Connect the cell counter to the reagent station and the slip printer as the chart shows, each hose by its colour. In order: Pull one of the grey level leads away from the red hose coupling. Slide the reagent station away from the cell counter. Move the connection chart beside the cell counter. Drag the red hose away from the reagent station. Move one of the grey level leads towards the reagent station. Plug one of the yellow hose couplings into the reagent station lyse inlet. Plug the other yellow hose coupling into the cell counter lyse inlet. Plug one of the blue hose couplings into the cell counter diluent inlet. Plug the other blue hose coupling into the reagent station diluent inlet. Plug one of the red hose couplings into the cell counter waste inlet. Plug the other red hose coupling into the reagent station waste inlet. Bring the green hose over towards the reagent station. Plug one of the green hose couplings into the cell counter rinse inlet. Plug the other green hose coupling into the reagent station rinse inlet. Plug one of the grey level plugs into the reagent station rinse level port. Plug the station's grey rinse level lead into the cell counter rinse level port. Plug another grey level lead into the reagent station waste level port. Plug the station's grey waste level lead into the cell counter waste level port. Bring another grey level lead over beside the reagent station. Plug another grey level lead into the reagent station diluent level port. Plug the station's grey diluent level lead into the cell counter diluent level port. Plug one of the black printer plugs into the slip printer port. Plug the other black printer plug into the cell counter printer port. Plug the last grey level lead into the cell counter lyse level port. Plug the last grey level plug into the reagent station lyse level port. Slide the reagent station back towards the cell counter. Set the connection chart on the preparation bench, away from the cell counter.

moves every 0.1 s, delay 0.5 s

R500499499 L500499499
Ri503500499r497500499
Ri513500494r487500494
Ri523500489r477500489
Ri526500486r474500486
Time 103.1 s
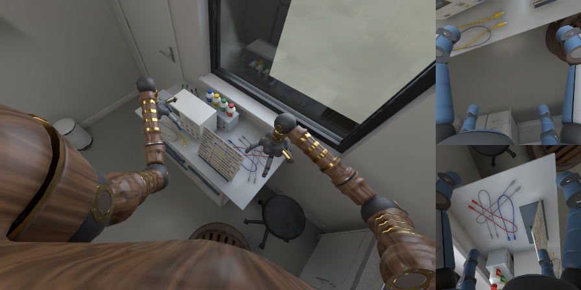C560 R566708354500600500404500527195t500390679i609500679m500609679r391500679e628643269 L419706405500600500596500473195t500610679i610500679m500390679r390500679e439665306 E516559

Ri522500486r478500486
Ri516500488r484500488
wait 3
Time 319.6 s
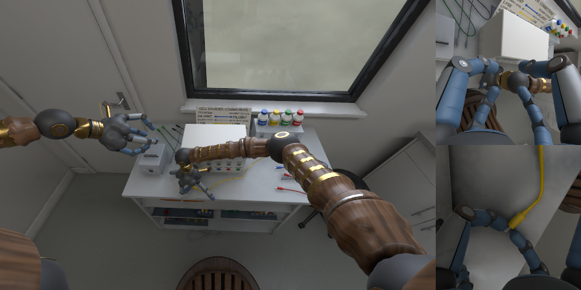C551 R463728361500600500447500415011t500486663i646500658m500516663r354500658e558616341 L431630366554570548532431565056t500538679i537500678m500462679r462500679e332549254 E500550

Rt500507493i494500505m500488489r503500503
Rt500505494i492500506m500490491r506500505
Rt500504497i492500506m500493495
Rt500505497i493500505m500492495r504500504
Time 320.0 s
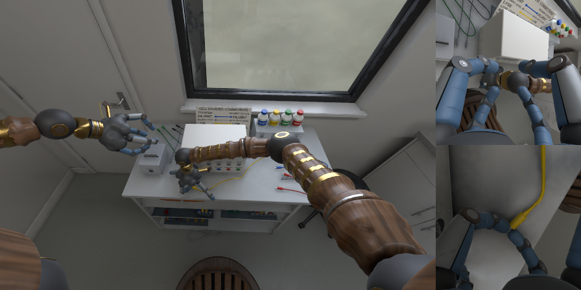C551 R463728361500600500447500415001t500491663i646500658m500512664r354500658e558616341 L431630366554570548532431565056t500538679i537500678m500462679r462500679e332549254 E500550

Rr505500504
Rt500506496i496500503m500491494
Ri496500503m500490493r502500502
R501498499t500507495i496500503m500489492
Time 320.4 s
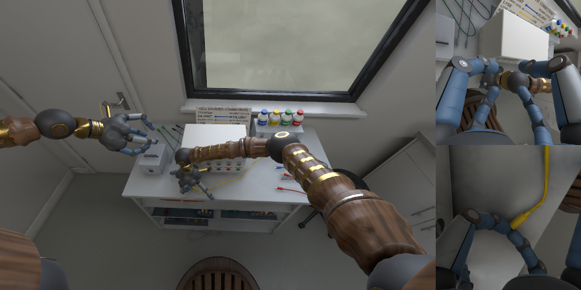C551 R463728361500600500447500415000t500492662i639500663m500510662r359500662e558616341 L431630366554570548532431565056t500538679i537500678m500462679r462500679e332549254 E500550

R501496499t500507494i496500503m500488491r498500498
R501491499
R501486499t500508493i496500502m500487490r502500501
R501481499t500509493i497500502m500486489r505500504
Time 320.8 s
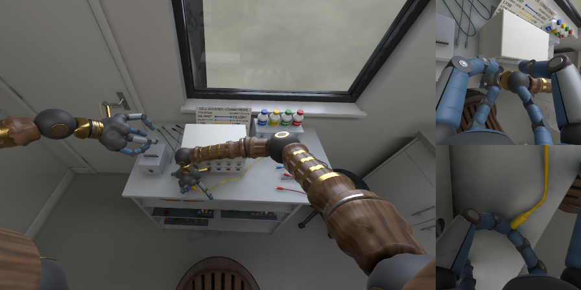C551 R463728361500600500447500415000t500492662i634500667m500510662r365500667e558616341 L431630366554570548532431565056t500538679i537500678m500462679r462500679e332549254 E500550

R501479499t500509492i497500502r507500505
R501486499t500510492i497500502m500485488
Ri497500502m500484487r501500500
Rt500511491i497500502m500483486r501500500
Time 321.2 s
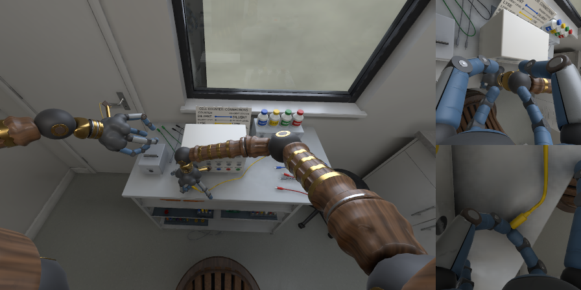C551 R463724361500600500447500415000t500492662i630500670m500510662r364500666e559615342 L431630366554570548532431565056t500538679i537500678m500462679r462500679e332549254 E500550

Ri497500502r502500501
Rt500511490i497500501m500482485r506500503
Rt500512490i497500501m500481484r506500504
Rt500512489i497500501r506500503
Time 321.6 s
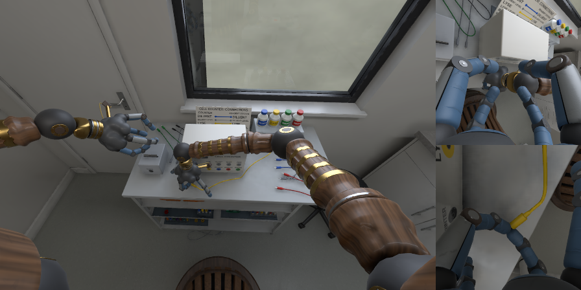C551 R463719361500600500447500415000t500492662i626500672m500510662r371500670e560613343 L431630366554570548532431565056t500538679i537500678m500462679r462500679e332549254 E500550

Rt500513489i498500501m500480483r506500503
R501499498t500513488i497500501m500479482r504500502
Rt500514488i497500502m500479481r504500502
Rt500514487i497500502m500478480
Ri497500502r504500501
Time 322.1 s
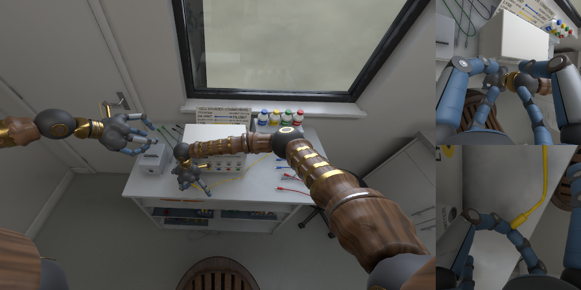C551 R463719361500600500447500415000t500492662i622500674m500510662r375500673e560613343 L431630366554570548532431565056t500538679i537500678m500462679r462500679e332549254 E500550

hold
hold
R506489497501503501500t500516486m500476478r501500501e508493503
R511479495502507503500t500516485i499500500m500475477
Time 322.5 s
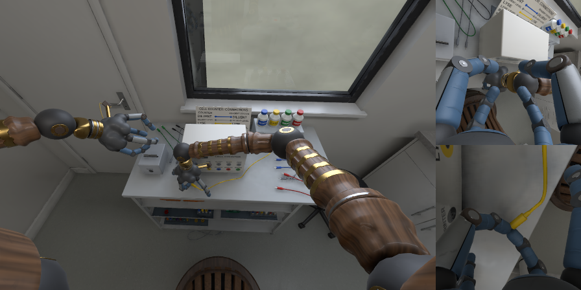C551 R463719361500600500447500415000t500492662i619500675m500510662r381500675e560613343 L431630366554570548532431565056t500538679i537500678m500462679r462500679e332549254 E500550

R519478491503511506500m501474476
R526483487503514509500t500517484m501474475
R528486486503515510500
R526487488502515510500
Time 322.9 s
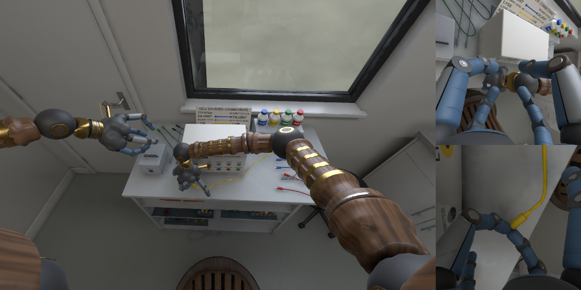C551 R463718361500600500447500415000t500492662i617500677m500510662r384500676e562611343 L431630366554570548532431565056t500538679i537500678m500462679r462500679e332549254 E500550

R524488490502516510500
R523489491501516510500
R522489491501515511500
R521488492501515511500e541513474
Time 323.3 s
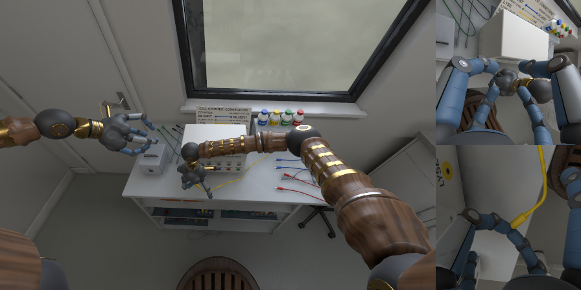C551 R472710357490599506433497426000t500492662i616500677m500510663r385500677e582612341 L431630366554570548532431565056t500538679i537500678m500462679r462500679e332549254 E500550

R521489493500515511500
R521489494499514511500 L503499498
R520489494499514512500 L512503496
R520489494499514512500 L524508494
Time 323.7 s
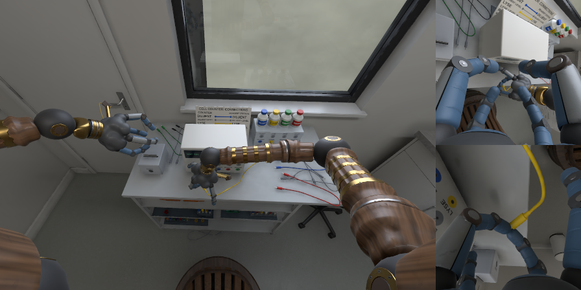C551 R481705353476596513418487444000t500492662i616500677m500510663r385500677e603619332 L431630366554570548532431565056t500538679i537500678m500462679r462500679e332549254 E500550

R520489495498514512500 L537514492
R520489496498514513500 L545518490
R520489497498513513500 L549519489
R519489497497512513500 L550518488e507563531
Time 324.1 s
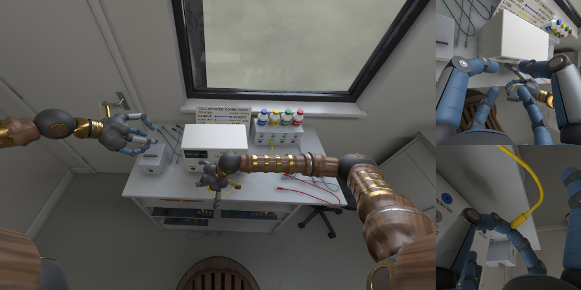C551 R490699351464591519411472463000t500492662i616500677m500510663r385500677e620625317 L431630366553570548532431565056t500538679i537500678m500462679r462500679e332549255 E500550

R520489497496512514500 L549518488499499498500
R520490498496512514500 L548518489498498494500
R521490499496512514500 L545517489497497489500
R521490500495512514500 L540516490496496486500
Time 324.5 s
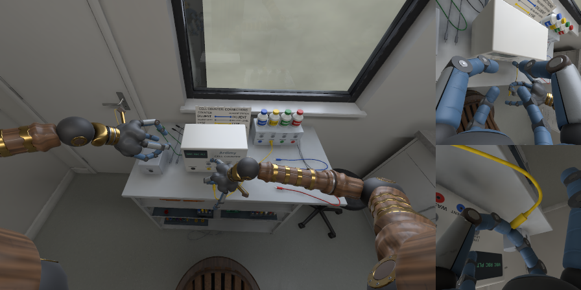C551 R497694350452583526413454484000t500492662i616500677m500510663r385500677e632633298 L447637363554570548532431565056t500538679i537500678m500462679r462500679e332563267 E500550

R520490500495511515500 L534515491495496484500e516560491
R520490501495510515500 L531514492495497483500e516555486
R522490502494510515500 L529513493495497483500
R522490503494509515500 L529514493494497483500
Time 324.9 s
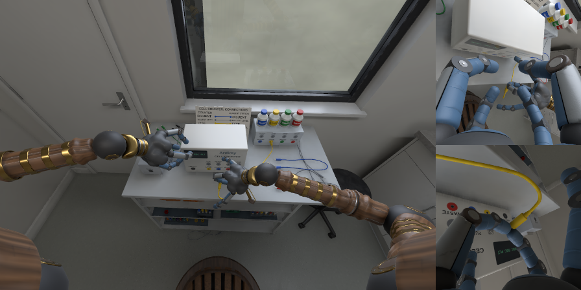C551 R505690350441574532422437502000t500492662i616500677m500510663r385500677e641636278 L469646359557567547526430567056t500538679i537500678m500462679r462500679e338591276 E500550

R522490504494508515500 L529514493493498483500
R523489505493508515500 L528514493493498483500
R524489506493508515500 L528514493493498484500e520534489
R524489507493507515500e518473497 L529515492494499484500e521532491
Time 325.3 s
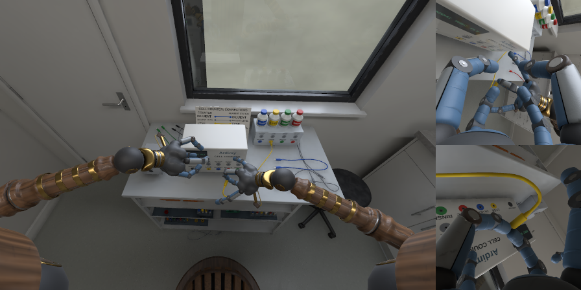C551 R514685351431563537440422520000t500492662i616500677m500510663r385500677e647636262 L484652356570555546505432573056t500538679i537500678m500462679r462500679e345615272 E500550

R523490510494506514500e510485494 L529516492494499485500e520526496
R520491512494506513500e497507484 L528517493494499487500e519522501
R510493512495504511500e491516488 L524518494495500490500e516516504
R494500511497502507500e493509509 L514521495497500494500
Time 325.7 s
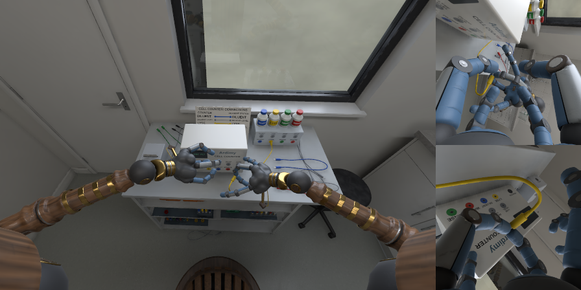C551 R523680353424550541462414535000t500492662i616500677m500510663r385500677e654628254 L497658353580540544486441579056t500538679i537500678m500462679r462500679e353631266 E500550

R485505510e495504520 L504519498499500497500
R489504504e497503513 L500510499
R496500500e499501503
Re500500501
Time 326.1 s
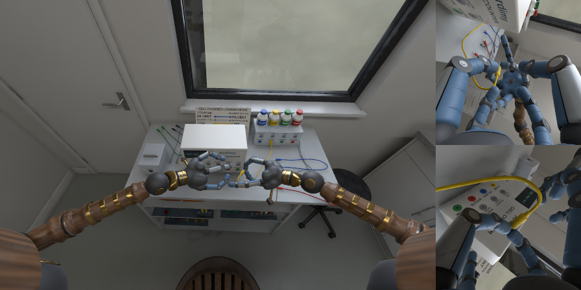C551 R533676359419539544484413547000t500492662i616500677m500510663r385500677e655627250 L510665351587526542473453584056t500538679i537500678m500462679r462500679e361642266 E500550

hold
hold
hold
R499500500 L499500500
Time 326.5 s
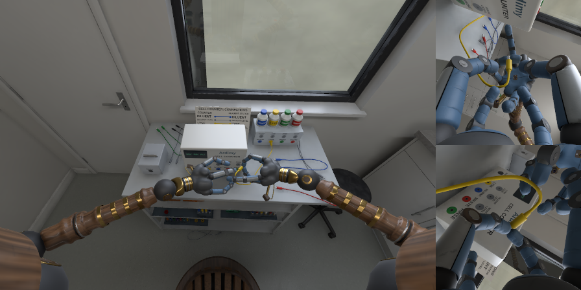C551 R529677362418536544488413548000t500492662i616500677m500510663r385500677e654628254 L513671350588523542471456585056t500538679i537500678m500462679r462500679e362642266 E500550

R498499500
hold
hold
hold
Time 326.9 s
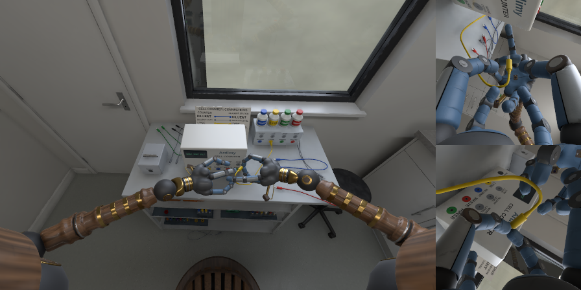C551 R529677362418536544488413548000t500492662i616500677m500510663r385500677e654628255 L512671350588523542472455585056t500538679i537500678m500462679r462500679e362642267 E500550

hold
L500500497t500505500i505500500m500495500r495500500
L500500496t500510500i511500500m500490500r490500500
L500501496
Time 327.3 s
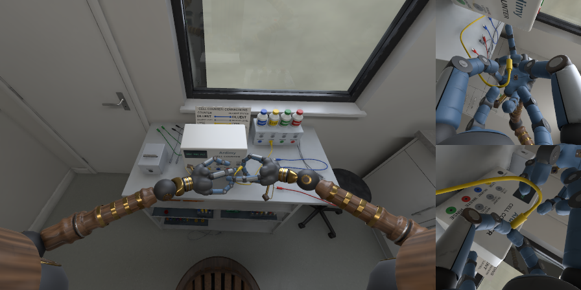C551 R529677362418536544488413548000t500492662i616500677m500510662r385500677e654628255 L512671350588523542472455585056t500538679i537500678m500462679r462500679e362642267 E500550

L502501497
L511502503500501499500
L520503510500502499500
L524504515500502499500
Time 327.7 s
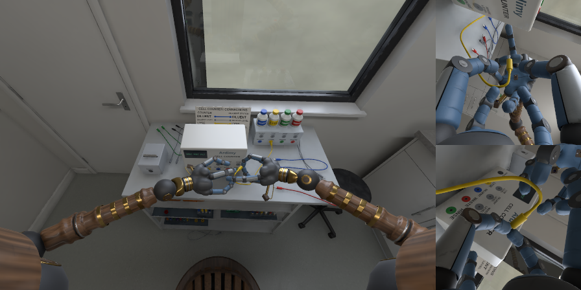C551 R529677362418536544488413548000t500492662i616500677m500510662r385500677e654628255 L512671350588523542472455585060t500540679i539500678m500460679r460500679e362643266 E500550

L522503515
L513501508
hold
hold
